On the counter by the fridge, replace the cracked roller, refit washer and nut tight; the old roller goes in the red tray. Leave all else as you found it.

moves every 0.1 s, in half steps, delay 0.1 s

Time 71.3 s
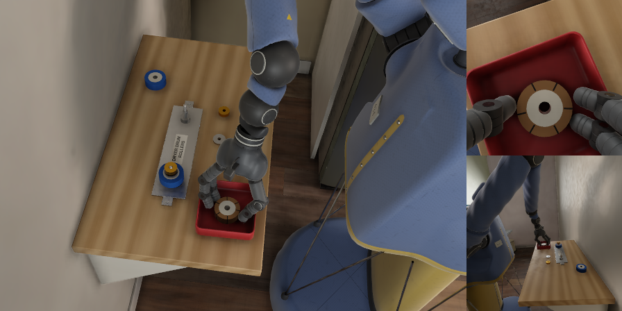C554 R511732386482594470414500551058t500459677i515540678m485540678e519589500

R502470498
R502442498
R500424502500502500500t500496500i500504500m500504500e544464534
R489418525502510500500t500493500i500507500m500506500e555458544
R475428551504522501500t500494500i500506500e555464554
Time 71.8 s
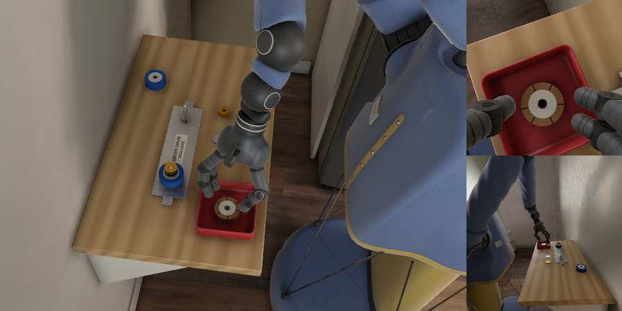C554 R511719387482594471415500552062t500457677i515542678m485542679e526584505

R464456574506530501500e545480556
R456486587506536501500e533492553
R453500595506540503500e526496548
R453500597505540505500e526496546
R455500595505540507500e524498544
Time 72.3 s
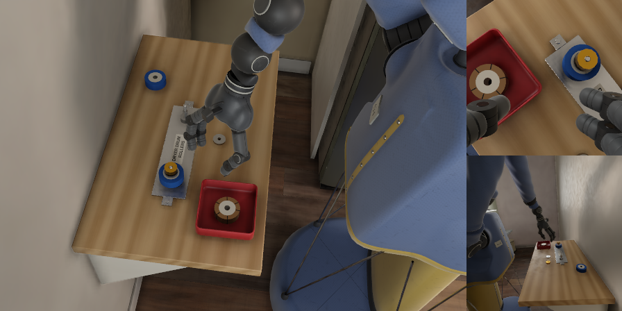C554 R500712409473594481434497575071t500452677i515546678m485546679e537578519

R453500595503540508500e523500541
R453500595503538508500e521502539
R453500595503538510500e521504539
R453500595503540510500e519508537
R453500595500540512500e517508537
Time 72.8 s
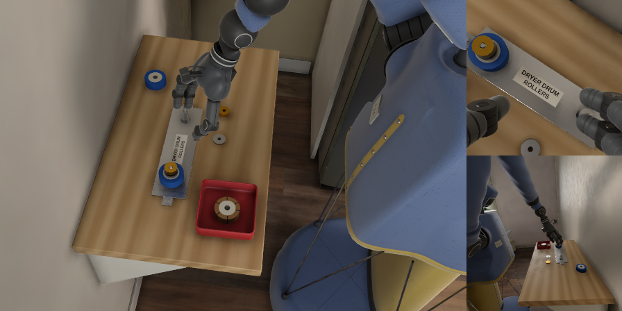C554 R487712435463592493465493593071t500452677i515546678m485546679e544579531

R453500595500538512500e515510538
R455500595500538514500e513512538
R453500595498538516500e513516540
R453500595496538516500e513516540
R453500595496536516500e501538555
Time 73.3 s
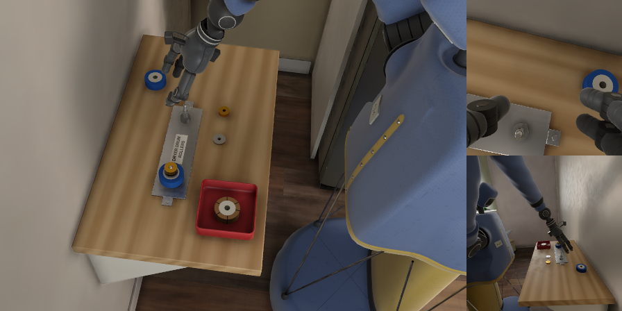C554 R474713462453588506500494600071t500452677i515546678m485546679e549582542

R453500593496536518500e491556565
R456508585496532518500e491552555
R464514570498526516500
R480520542501518510500
R492524515
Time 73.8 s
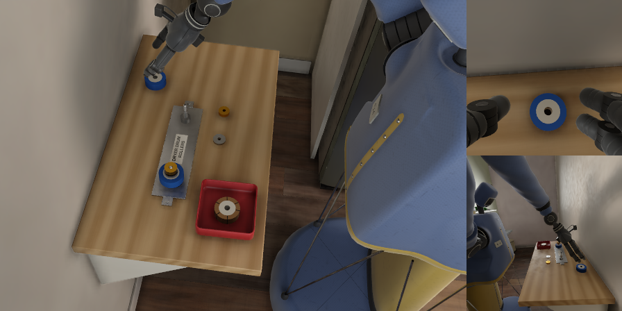C554 R463715485445582516528500596071t500452677i515546678m485546679e549592556

R498516500502502502500
hold
hold
hold
R502500498499500496500t500502500i500498500m500498500
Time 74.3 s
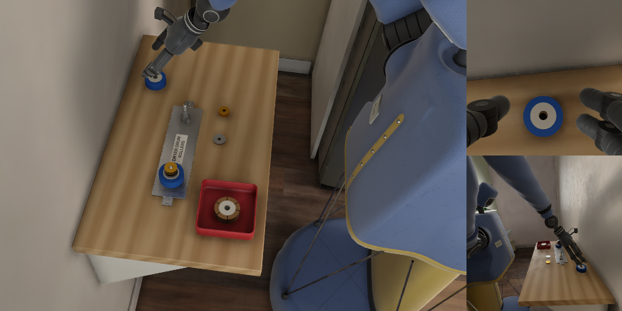C554 R463718486444581517530500596071t500452677i515546678m485546679e547594556

R500504498497500490500t500506499i500495499m500495499
R498510500494500481500t500503500i500498500m500498500e494536531
R496514499491500475500t500500501e484556542
R496522499490500470500t500498500m500501500e481556538
R496530497490500470500e479542519
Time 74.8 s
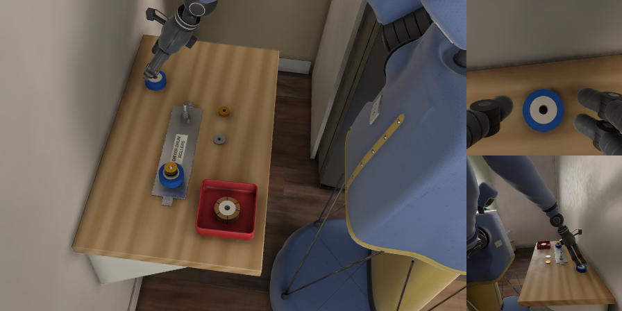C554 R462721486457589513530500596066t500455677i515544678m485544678e545599561

R498540498494500481500t500499500
R502542498
R504536499
R502526498
R502512498
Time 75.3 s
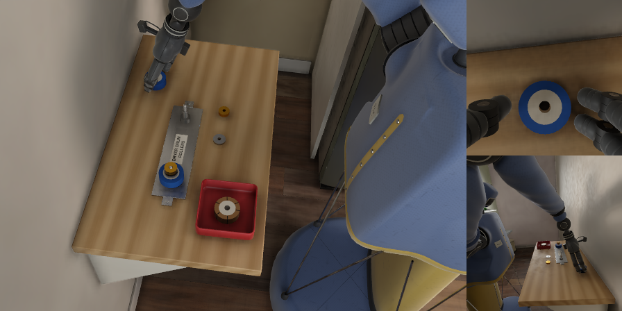C554 R462732486468594510530500596068t500454677i515544678m485544678e540607563

R502502498
hold
Rt500504500i500496500m500496500
Rt500505500i500495500m500495500
Rt500505500i500495500m500495500
Rt500505500i500495500m500495500
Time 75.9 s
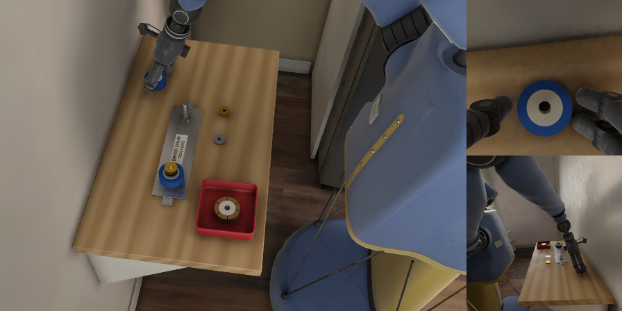C554 R462733486467594510530500596063t500456677i515542678m485542678e539609563

Rt500505500i500495500m500495500
Rt500505500i500495500m500495500
Rt500506500i500495500m500495500
Rt500501500i500499500m500495500
Rt500503499i500498499m500498499
Rt500508498i500494499m500495499
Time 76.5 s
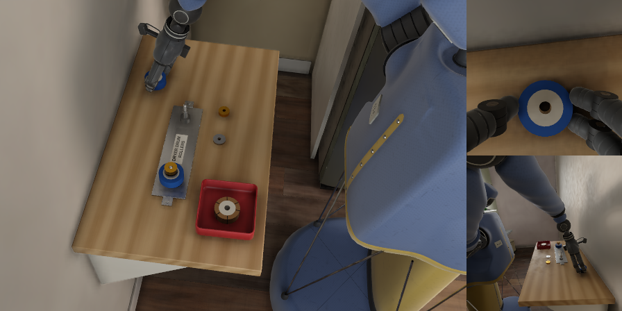C554 R462733486467594510530500596051t500462677i515536678m485535678e539609563

Rt500513497i500491498m500492498
Rt500513497i500491498m500491498
Rt500513497i500490498m500490498
hold
hold
R500484498
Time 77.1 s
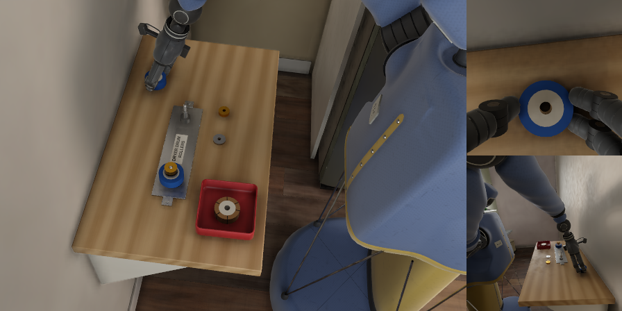C554 R462733486467594510530500596048t500464677i515535678m485535678e539609563

R500468498
R502444498e524476501
R505426493e531466498
R515414476500494500500e533460494
R530420458500488498500
